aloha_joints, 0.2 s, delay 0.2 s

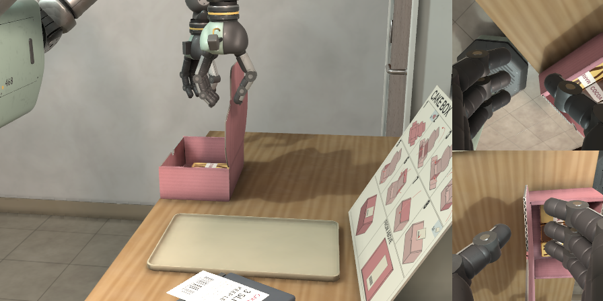R joints 134 5 -139 66 -71 56 -40, 636 -148 236, 1 -1 -100, -100 -1 -1, 31, tips 0 -25 145, 23 24 147, 0 23 146, -23 24 147. L joints 134 31 -124 103 -73 33 -68, 524 198 168, 0 1 -100, 72 -69 -1, 31, tips 0 25 145, 23 -24 146, 0 -24 146, -23 -23 146. Torso joints 661. Base. Camera 827 -1345 508, -15 94 -30, 99 15 -2
[2.337, 0.542, -2.170, 1.803, -1.281, 0.581, -1.192, 0.25, 0.000, 0.025, 0.145, 0.023, -0.024, 0.146, 0.000, -0.024, 0.146, -0.023, -0.023, 0.146, 2.331, 0.095, -2.431, 1.150, -1.238, 0.969, -0.699, 0.25, 0.000, -0.025, 0.145, 0.023, 0.024, 0.147, 0.000, 0.023, 0.146, -0.023, 0.024, 0.147, 0.661, 0.000, 0.000, 0.000]

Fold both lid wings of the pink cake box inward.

[2.383, 0.347, -2.237, 1.527, -1.290, 0.751, -1.021, 0.25, 0.000, 0.025, 0.145, 0.023, -0.024, 0.147, 0.000, -0.024, 0.147, -0.023, -0.024, 0.146, 2.330, 0.099, -2.426, 1.155, -1.237, 0.963, -0.694, 0.24, 0.000, -0.025, 0.145, 0.023, 0.023, 0.147, 0.000, 0.024, 0.146, -0.023, 0.023, 0.146, 0.662, 0.000, 0.000, 0.000]
